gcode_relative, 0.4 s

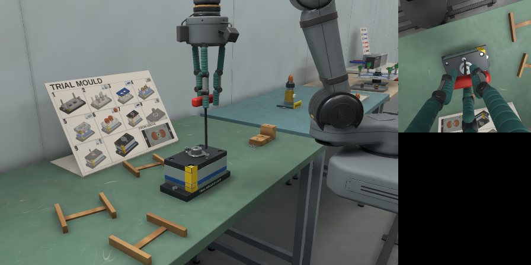R 428 288 244, -1 0 -100, -46 89 1, 29. Base. Camera -65 922 411, 60 -74 -30, -77 -63 -1

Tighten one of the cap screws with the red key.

G91 G1 X1.3 Y-3.5 Z-0.1 A0.6 B0.2 C46.8 S20.3
